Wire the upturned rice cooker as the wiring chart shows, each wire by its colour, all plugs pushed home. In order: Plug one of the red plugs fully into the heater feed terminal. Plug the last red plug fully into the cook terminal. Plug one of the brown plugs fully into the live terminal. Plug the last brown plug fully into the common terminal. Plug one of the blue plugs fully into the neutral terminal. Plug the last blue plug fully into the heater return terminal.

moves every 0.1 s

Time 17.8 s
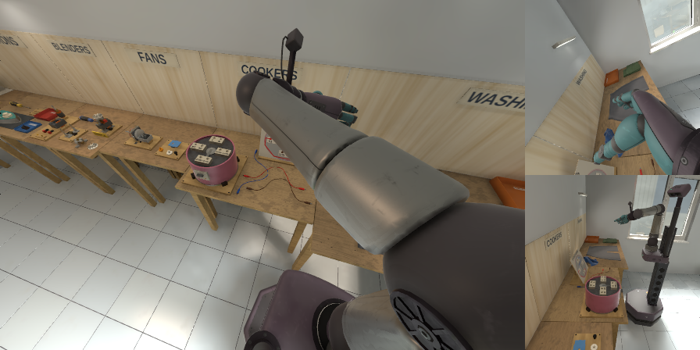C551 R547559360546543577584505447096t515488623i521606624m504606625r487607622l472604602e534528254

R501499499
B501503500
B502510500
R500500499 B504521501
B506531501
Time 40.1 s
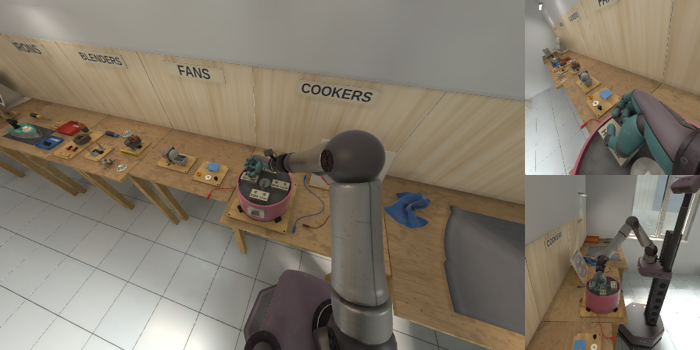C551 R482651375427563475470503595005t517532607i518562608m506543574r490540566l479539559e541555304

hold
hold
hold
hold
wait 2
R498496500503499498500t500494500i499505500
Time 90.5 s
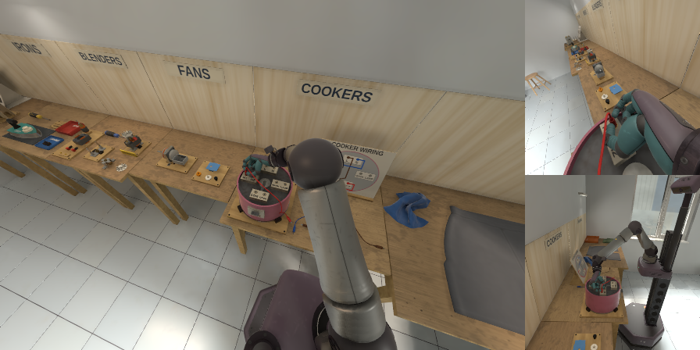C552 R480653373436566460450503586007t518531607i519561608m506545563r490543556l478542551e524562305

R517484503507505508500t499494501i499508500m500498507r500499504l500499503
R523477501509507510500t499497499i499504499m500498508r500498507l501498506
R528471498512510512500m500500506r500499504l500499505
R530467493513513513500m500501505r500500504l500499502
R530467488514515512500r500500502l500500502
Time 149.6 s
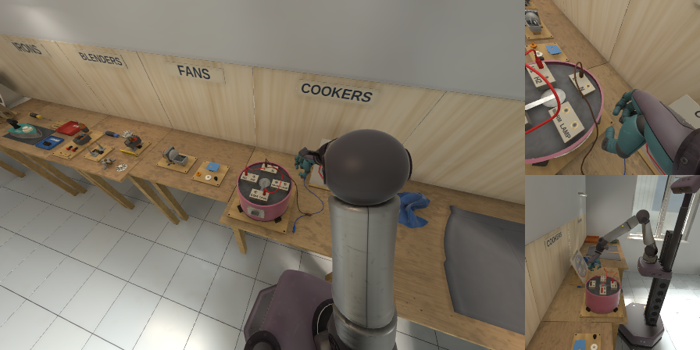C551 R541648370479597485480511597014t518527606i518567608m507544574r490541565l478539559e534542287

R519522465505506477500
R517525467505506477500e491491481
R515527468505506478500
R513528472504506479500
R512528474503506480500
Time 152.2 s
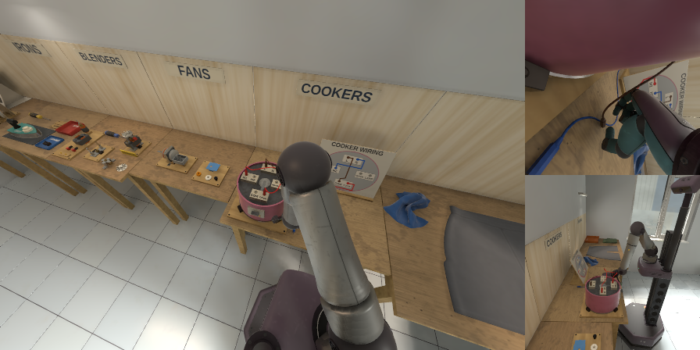C552 R556692345556583498507497600014t518527606i518567608m507544574r490540566l478539559e519562303

R503506497499495517500
R502506498499496516500
R501507497499496514500
R499507499
R497508499t500505500i500495500
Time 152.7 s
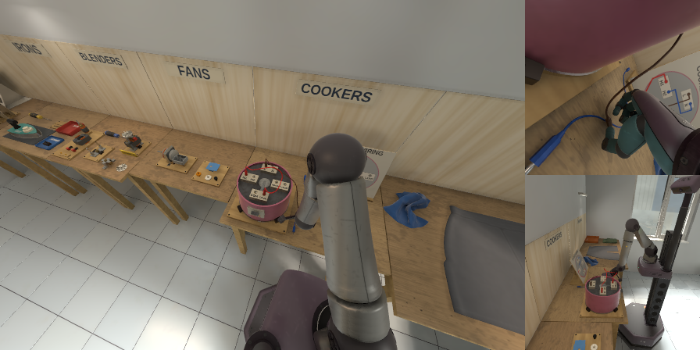C552 R555696345540592499502500600014t518527606i518567608m507544574r490540566l478539559e533560306

R497507499
R498505499500500501500i501495500
Ri501495500
R500501499t500501500i501495500
Rt500502500i500495500
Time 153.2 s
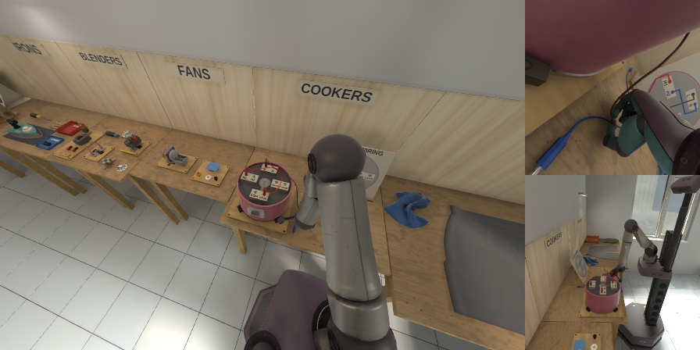C552 R554698345539592499502500600005t518532607i519559608m507544574r490540566l478539559e534561307

R500500499t500503500i500495500
Rt500504500i500495500
R500500499t500501499i500498499
Rt501506496i502493495m500500497r500501498l501500498
Rt501511493i502489492r500500497
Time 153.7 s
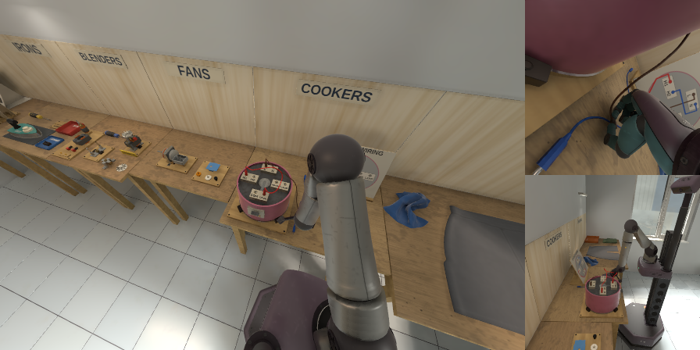C552 R554698345539592499502500600001t518534606i519556608m507544573r490540565l479539558e534562308

Rt502513493i503488492m500500497l501501497
Rt501514493i502486492m500500497r500500497
Ri503486492m500500497r500500497l501501498
Rm500500497r500500497l500500498
R500497499500500501500m500500497r500500497l500500498
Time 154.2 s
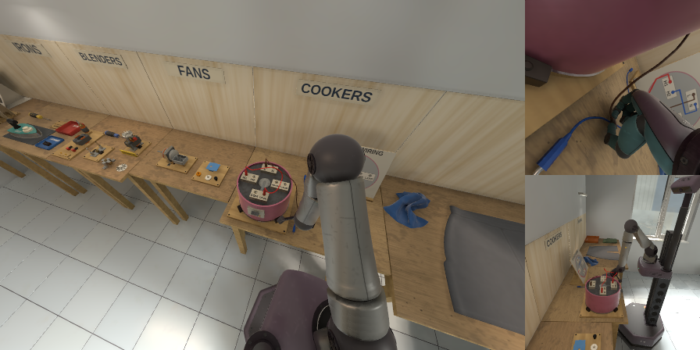C552 R554698345539592499502500600001t517534606i519556609m507544569r490540561l479540555e534561308

R499492499500499503500
R496483499500499505500t502514492m500500497r500501497l500501498
R492472499499498507500
R488461500499497510500m500500497l500501498e522463466
R484451501499497512500m500500497r499501498l500501498e522457455
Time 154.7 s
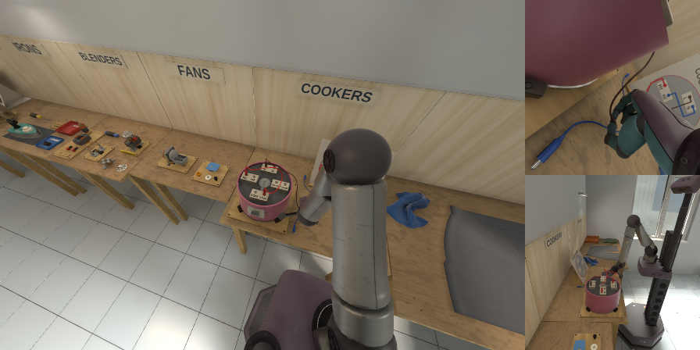C552 R551688345530595499499501600001t517534606i518556609m507544565r491541558l479541552e539554301

R481444501499497513500e517456446
R478440502498496514500e508458440
R475439501498496514500i503486490m500501500r500502499
R473438502498496515500
R471439502498496516500
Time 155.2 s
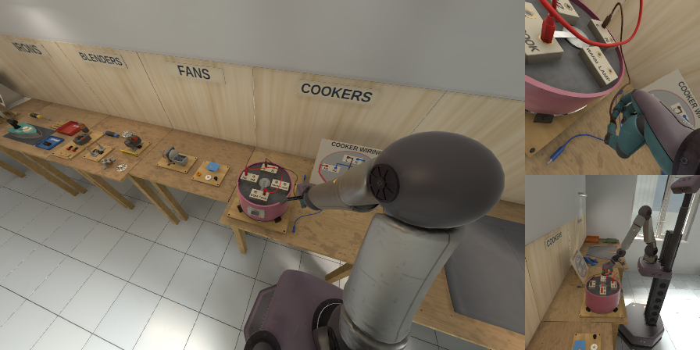C551 R543663346511599497495503600001t517534606i519556609m507545563r490543556l478542551e544535278

R469441503498495517500
R466444503498495518500
R464446503498495519500
R462451503497495520500
R460456503497494521500
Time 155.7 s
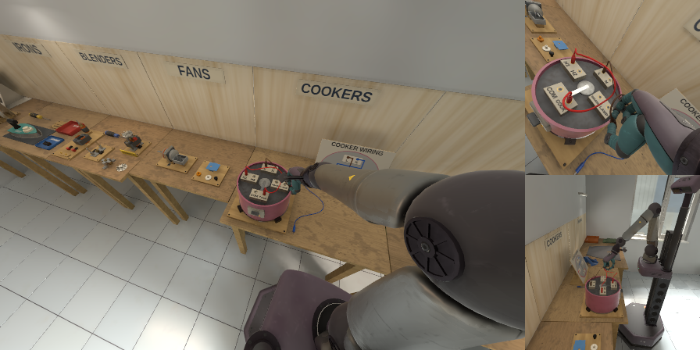C552 R526643347485599494486504599001t517534606i519556609m507545563r490543556l478542551e542532259

R458464504497494521500
R456473504497494522500e508500504
R455484504497494523500
R456495504497494524500
R458507504497494524500
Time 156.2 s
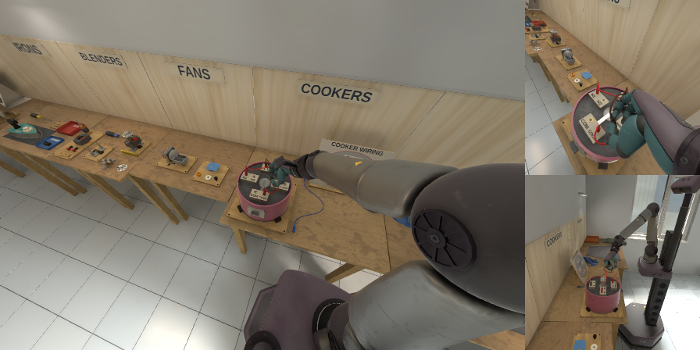C552 R505635348456589487477503597001t517534606i519556609m507545563r490543556l478542551e542532260

R460518504498494523500
R466526504498494522500
R472531503498495520500
R480530502499496517500
R488525501499497513500
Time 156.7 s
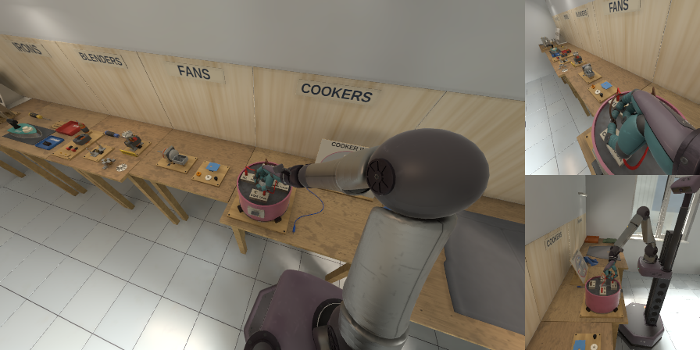C552 R491644350435573479468499595001t517534606i519556609m507545563r490543556l478542551e544538281

R494517500500498509500
R498509499
R499503498500500503500
hold
R500500498
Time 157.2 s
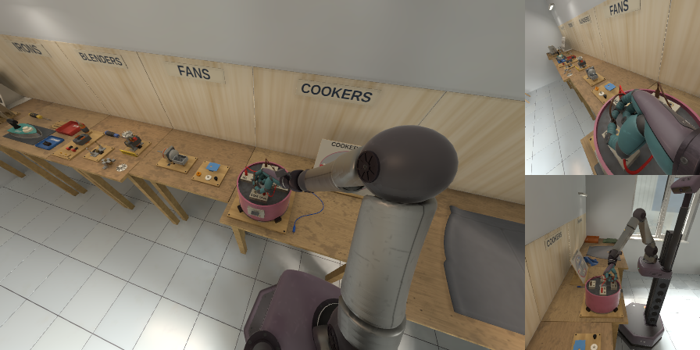C552 R490647350430568478468497595001t517534606i519556609m507545563r490543556l478542551e545542288

hold
hold
hold
R500504499500500497500
R500508500500500495500
R500509500
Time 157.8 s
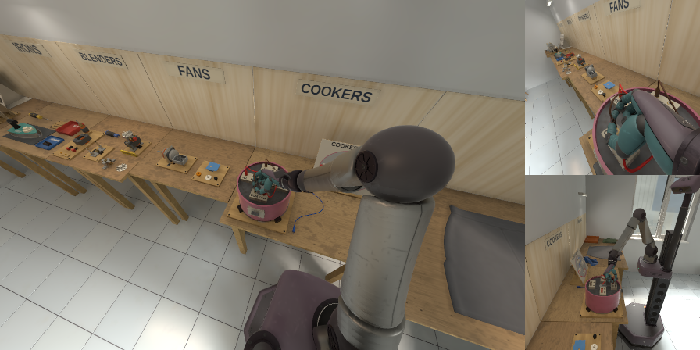C552 R490649350432570478468498595001t517534606i519556609m507545563r490543556l478542551e544543288

R500508499
R500506499
R500505499
R500503499
R501503499
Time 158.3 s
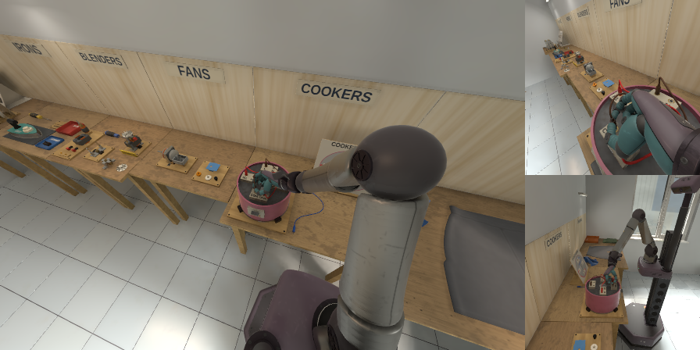C552 R490652351433571478467498595001t518534606i519556608m507545563r490543556l478542551e544544290

hold
hold
hold
hold
hold
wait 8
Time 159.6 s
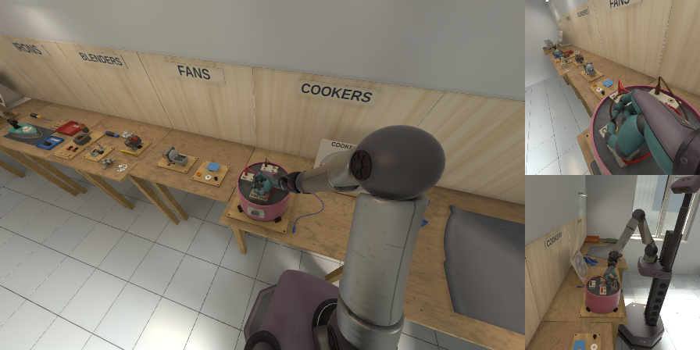C552 R490652351433571478467498595001t518534606i519556608m507545563r490543556l478542551e544544290

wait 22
R500502498t501518490i503483489
R500503498t502523485i504478483
R500505498t503524485i505477483
R500506498t503524484
R501507498i505477482
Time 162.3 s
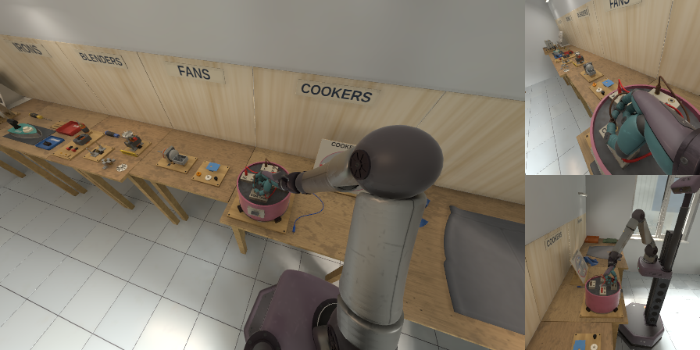C552 R489654350433571479469498595001t519534606i519556608m507545563r490543556l478542551e543545289

R501508498
hold
R502506497
R502506497
hold
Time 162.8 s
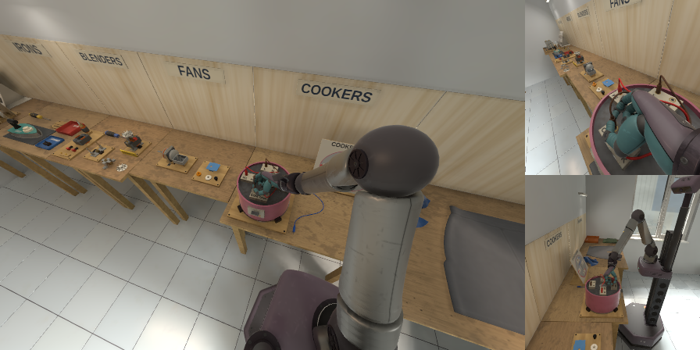C552 R489655350433571479468498595000t522536605i519556608m507545563r490543556l478542551e543546290

hold
hold
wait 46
R502505496
R503505495
R503506494
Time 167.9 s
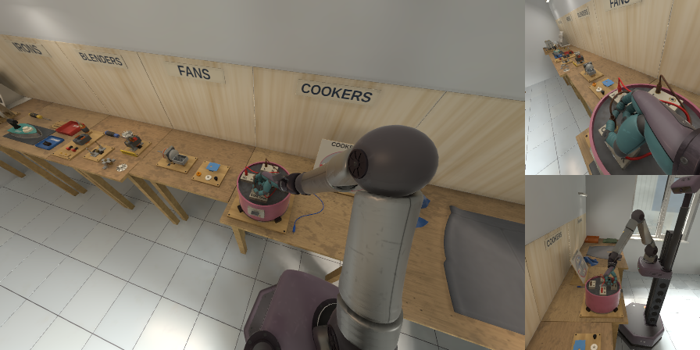C552 R490654351433571479467497595000t522537605i519556609m507545563r490543556l478542551e544545292

R504507494
hold
hold
R503507494
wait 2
R503508493
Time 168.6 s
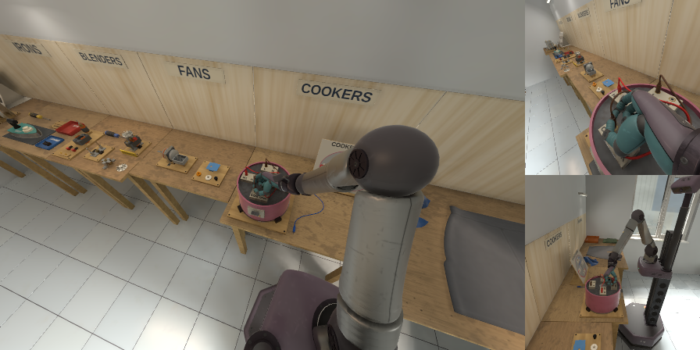C552 R490654351433571479467497594000t523538604i519557609m507545563r490543556l478542551e544545291

R504509492
R504510492
R504509493t499520488
hold
hold
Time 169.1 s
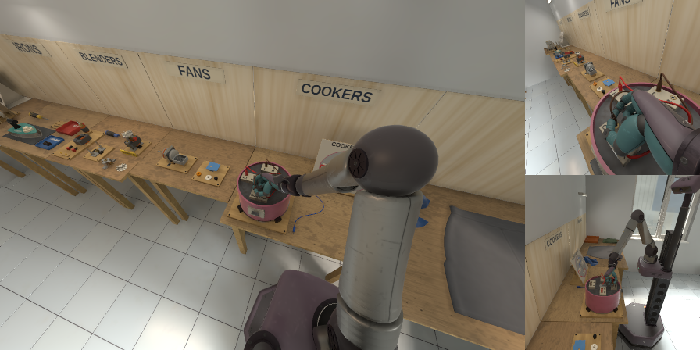C552 R490655350433571479467497594000t522539603i519558609m507545563r490543556l478542551e544545292

hold
hold
hold
R504503496t499518489
R504502496t498512494i504481487m500499502r500499502l500499501
R504501496t497499500i501496495m499500506r500499503l501499503
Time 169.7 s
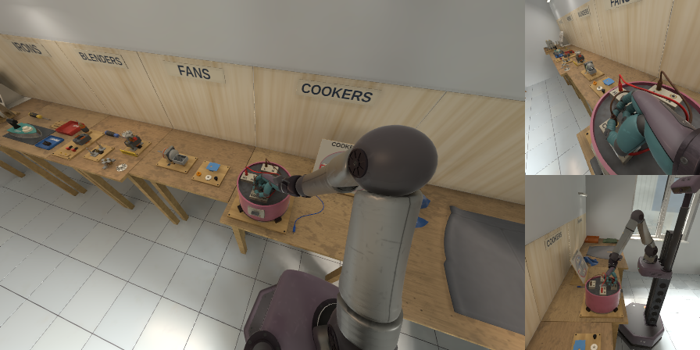C552 R490655349433571479467497594000t521539604i518558610m507545564r490543557l478541551e544545292

R505499496t496489503i499507498m499499510r500497508l501498507
R506495497t496487503i499509498r500498505l500499505
R507489499t497487503i498508499r500499503l500499503
R508478503t499495500i499506499m500500502r500500502l500500502
R510469506t500499500i500502500
